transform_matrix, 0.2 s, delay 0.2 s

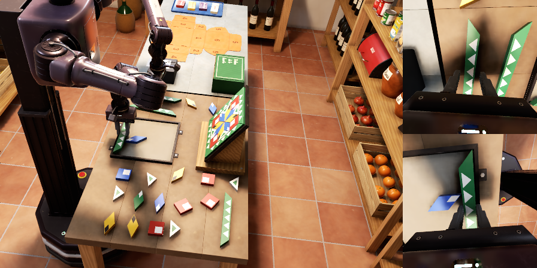R 227 -58 33, 0 0 -100, -100 8 0, 26. L 344 222 43, 0 0 -100, -20 -98 0, 43. Base. Camera 475 -1185 1073, 5 74 -67, 100 0 7
right matrix: -0.082 -0.997 0.005 0.227 -0.997 0.082 -0.001 -0.058 0.001 -0.005 -1.000 0.033; gripper: 0.026
left matrix: 0.980 -0.197 0.003 0.344 -0.197 -0.980 -0.001 0.222 0.003 0.001 -1.000 0.043; gripper: 0.043
base: 0.000 0.000 0.000

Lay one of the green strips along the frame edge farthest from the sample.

right matrix: -0.082 -0.997 0.004 0.225 -0.997 0.082 -0.004 -0.058 0.004 -0.004 -1.000 0.026; gripper: 0.041
left matrix: 0.980 -0.197 0.003 0.343 -0.197 -0.980 -0.002 0.222 0.004 0.001 -1.000 0.043
